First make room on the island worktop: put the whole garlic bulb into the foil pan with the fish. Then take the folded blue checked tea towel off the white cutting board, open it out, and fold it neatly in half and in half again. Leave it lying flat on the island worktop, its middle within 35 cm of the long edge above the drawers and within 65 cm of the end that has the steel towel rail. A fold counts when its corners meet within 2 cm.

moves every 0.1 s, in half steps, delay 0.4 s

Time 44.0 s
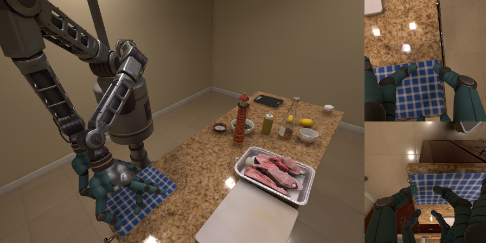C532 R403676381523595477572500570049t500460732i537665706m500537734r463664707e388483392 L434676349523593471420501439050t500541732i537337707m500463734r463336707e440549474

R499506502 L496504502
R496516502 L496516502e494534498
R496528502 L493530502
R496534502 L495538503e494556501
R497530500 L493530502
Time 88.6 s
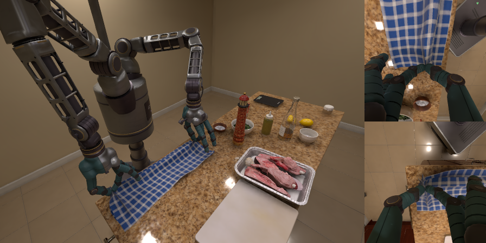C532 R408672380500600500572500570000t500484732i537639726m500512735r463625732e387477396 L513673469500600500430500572000t500513732i537376732m500490736r463376732e518540572

hold
hold
hold
hold
R496504505
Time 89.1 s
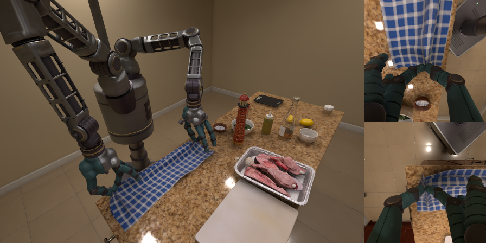C532 R408672380500600500572500570000t500484732i537640726m500512735r463624732e387477396 L513673469500600500430500572000t500513732i537376732m500490736r463376732e518540572

R495516506
R492530509
R491538511
R493538515e501542470
R496534515e486542473
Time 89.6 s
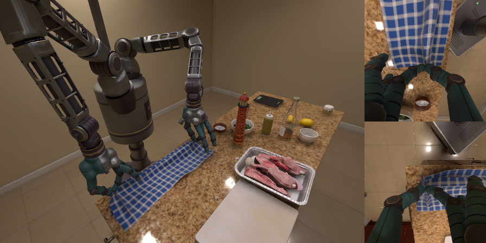C532 R408673380500600500572500570000t500484732i537640726m500512735r463624732e387477396 L513673469500600500430500572000t500513732i537376732m500490736r463376732e518540572

R498524512e481536479
R501514506e484526485
R500504503e492516491
Re498514493
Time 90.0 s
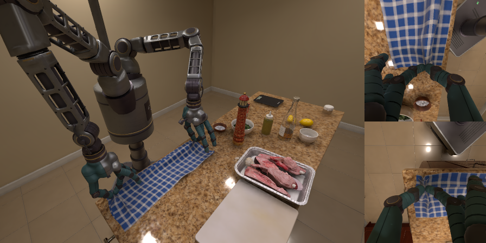C532 R407681382500600500572500570000t500484732i537640726m500512735r463624732e389484390 L513674469500600500430500572000t500513732i537376732m500490736r463376732e518540572

hold
hold
hold
R499504502t500515494i500505496m500475488r500504498
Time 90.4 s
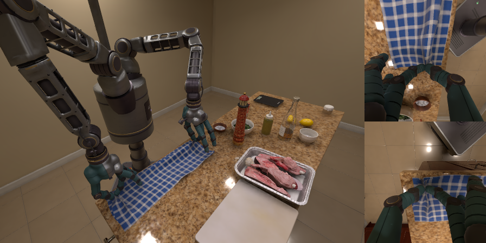C532 R407685383500600499572501570000t500484732i537640726m500512735r463624732e386488388 L513673470500600500430500572000t500513732i537376732m500490736r463376732e518540572

R496504502t500501497i500513491m500493494r500519490
R494504501t500485500i500523482m500514499r500528484
R494504498t500479501m500521500r500523486
R494502498t500477502i500514489m500524501r500521485
R494502501t500479502i500511490m500518501r500515488
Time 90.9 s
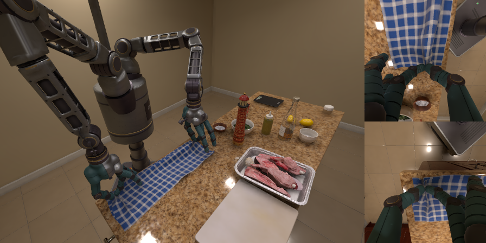C532 R407685383500600499572501570000t500484732i537640726m500512735r463625732e386488388 L513673469500600500430500572000t500513732i537376732m500490736r463376732e518541571

R494502501t500483502i500506494m500512501
R494502498t500486502i500503497
R494502498t500498501m500499500r500501499
R493502499t500508499i500494505m500489498r500494505
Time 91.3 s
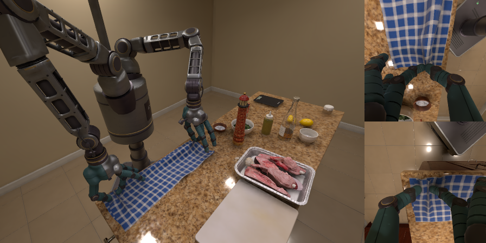C532 R406685382500600499572500570029t500471730i537658713m500528734r463654715e386488388 L513673469500600500430500572000t500513732i537376732m500490736r463376732e518541571

R493502499t500516497i500490508m500479494r500490508
R494500501t500518495i500490508m500475492r500490508
R497490503501502498500t500496502i500506495m500507503r500506495
R497476503500506500500t500489504i500509493m500516506
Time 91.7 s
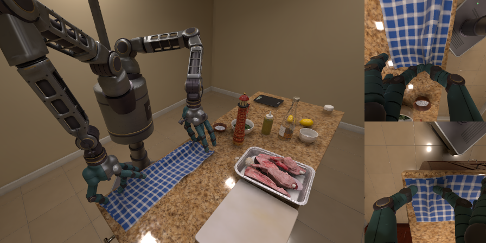C532 R406685382500600499572501570047t500461731i537664707m500536734r463664707e386488388 L513673469500600500430500572000t500513732i537376732m500490736r463376732e518541571

R497460503500512500500t500488504e535464520 L502488501
R496450505500514500500e521458528 L503482500498500499500
R499454502500524500500 L508468493497500497500
R499470502502536501500 L513452487495500496500
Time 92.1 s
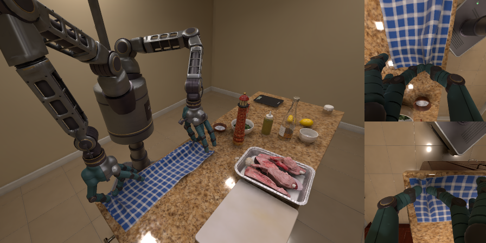C532 R405685381500600500572500569013t500475728i537656713m500517729r463656714e387488388 L513673469500600500430500572000t500513732i537376732m500490736r463376732e518541572

R500484497503544500500 L523438478493500492500e496470499
R501490496501548498500 L532438469492500491500e496474499
R500492497500548500500 L541446461490500490500e497484495
R501492498500548500500 L552458457487500487500
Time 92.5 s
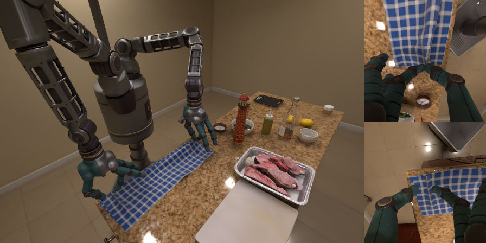C532 R405676381500600499580500560042t500464732i537665706m500533735r463664707e390479394 L514670469501600499430501572000t500513732i537376732m500490736r463376732e517538572

R500492497500548500500 L556468453484500487500
R500494497500548500500 L559480450484500485500
R500498497500546500500 L559496450484500485500e500512487
R500502497500546500500 L559510450483500483500e503528487
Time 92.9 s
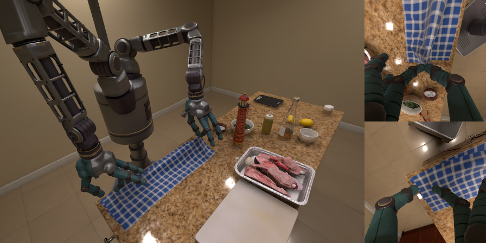C532 R405673379500600500596500528042t500463732i537665706m500533735r463664707e390477396 L521658462507600493431510571000t500513732i537376732m500490736r463376732e517532573

R498504499500546500500 L557524451483500483500e503532487
R497506500500548500500 L552534455484500485500e502536481
R497506500500548500500 L544540464486500486500e502540481
R498506499500546500500 L535546469487500487500e503546484
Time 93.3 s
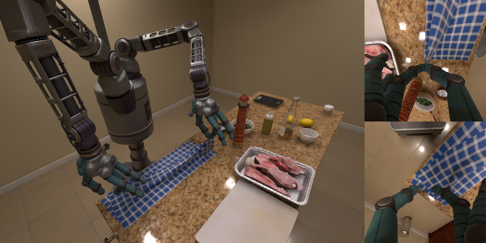C532 R406673378500600500600500491042t500463732i537665706m500533735r463664707e392476396 L534655450516597484432523570000t500513732i537376732m500490736r463376732e516532570

R498504499500542500500 L526548477489500488500
R497502500500538500500 L520550485492500491500
R499502502500530500500 L513542490
R497500500498520499500 L508532493495502496500
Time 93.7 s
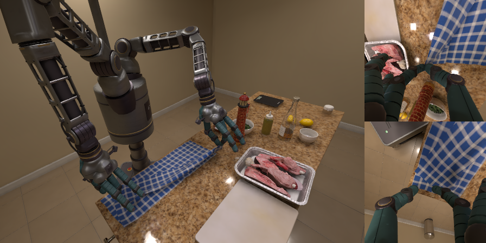C532 R405674377500600500589500455042t500463732i537664706m500534735r463664707e396477395 L547662440525594475435535567000t500513732i537376732m500490736r463376732e517539566

R499498502498510499500 L504518498495500496500
L499506502497500497500
hold
L497496503
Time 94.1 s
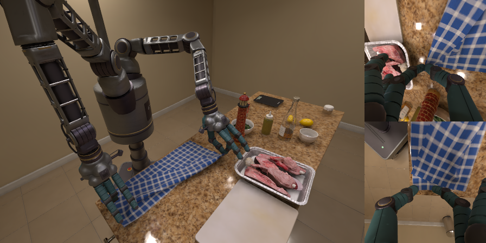C532 R405676377499600500573501431042t500463732i537664706m500534735r463664707e399479394 L552672435529591470436542565000t500513732i537376732m500490736r463376732e517547563

hold
hold
hold
R488500498 L495500506
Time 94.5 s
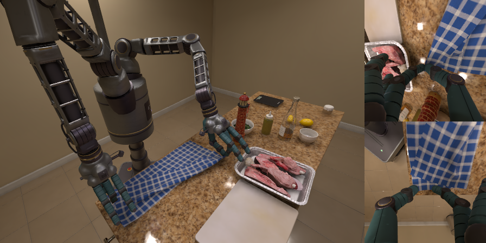C532 R406676377500600500569500428042t500463732i537664706m500534735r463664707e399479394 L553675435530590469437544565000t500513732i537376732m500490736r463376732e517548563

R480502497 L494502508t500488494i500493496m500521489r500492497
R475502496 L495502506t500506498i500478488m500499496r500475487
R475502496 L495496503t500516499i500469481m500480498r500471482
R486500499 L496484502t500523500i500474483m500475500r500472481
L497470503t500521501i500481486r500482486e500496503
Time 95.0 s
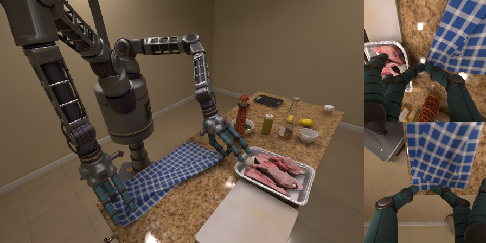C532 R405676376500600500569500428042t500463732i537664706m500534735r463664707e399479394 L552675435530590469437544565000t500513732i537376732m500490736r463376732e517548563

R499496502500500500500 L487458513502500501500t500512501i500488491r500489491
L473454527503500505500m500497500
L455464541510500510500r500496496
L439482554517500517500r500496496
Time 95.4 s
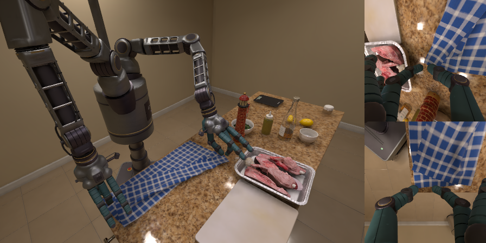C532 R401677375500600500569500428042t500463732i537664706m500534735r463664707e395480393 L552675435531590469437544565021t500525731i537347716m500476734r463347716e517548564

L432494559521500519500e498486499
L432500559521500519500r500495495e500498497
L432502559521500519500i500498498r500495495e500500497
R497496503 L431502560522500520500e499502494
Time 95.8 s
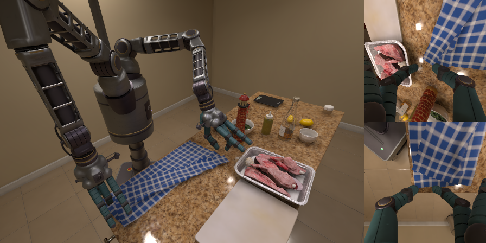C532 R401677375500600500570500428042t500463732i537664706m500534735r463664707e394480393 L548667439529591470437542565043t500536732i537336707m500466735r463339709e517542568

L431504560522500520500
L430508559521500519500i500497497
L432516559517500517500
L437524560513500513500e502514507
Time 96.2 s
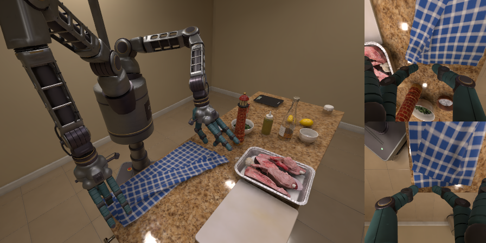C532 R401677375500600500569500428042t500463732i537664706m500534735r463664707e394480393 L532667453516597484432523570043t500537732i537337708m500466734r463339710e517539570

L446532554508500509500e504522511
L455534546e504522511
L469524532e502514507
L479514519e502514501
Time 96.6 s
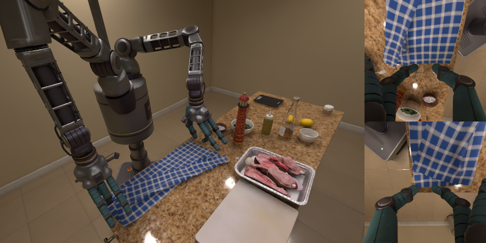C532 R401677375500600500570500428042t500463732i537664706m500534735r463664707e394480393 L517669465504600496431505572043t500537732i537338709m500466734r463339710e517538571

L490504510
hold
hold
hold
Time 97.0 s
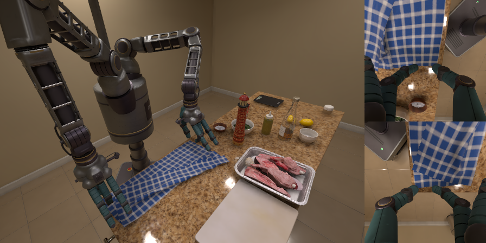C532 R401677375500600500569500428042t500463732i537664706m500534735r463664707e394480393 L508676474501600499431501572043t500537732i537339709m500466734r463340710e518540575

R499508502 L499508502
R500520503 L500522500
R500530503 L500532500
R502532501 L501534498
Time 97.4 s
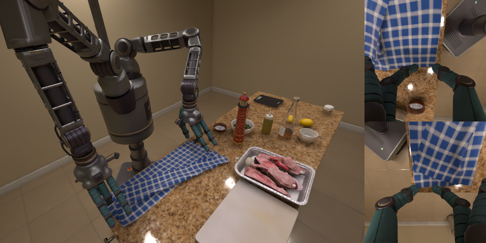C532 R401677375500600500569500428042t500463732i537664706m500534735r463664707e394480393 L507677475500600500431500572043t500537732i537339709m500466734r463340710e518541576

R500526503 L499528502
R497516503 L497518503
R497506503
hold
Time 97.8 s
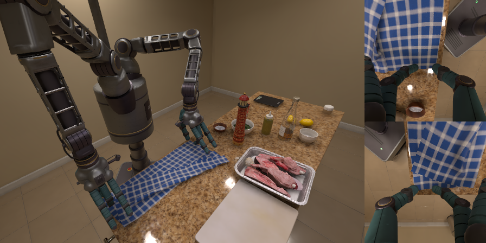C532 R401682375500600500569500428042t500463732i537664706m500534735r463664707e397484390 L507682475500600500431500572043t500537732i537339709m500466734r463340710e518543574

Lt500501500
hold
Rt500502501m500499501 Lt500498500i500497497m500502500r500496496
Rt500504501m500496501 Lt500496501m500504501
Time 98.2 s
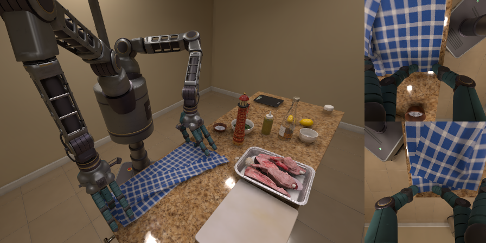C532 R401685375500600500569500428041t500464731i537664706m500533734r463664707e400487388 L507685475499600500431499572042t500536732i537339709m500466734r463340710e518546573

Rt500504500
Rt500505500m500496500 Lt500496500m500504500
Rt500506500m500496500 Lt500494500m500505500
Rm500496501 Lm500505500
Rt500505500
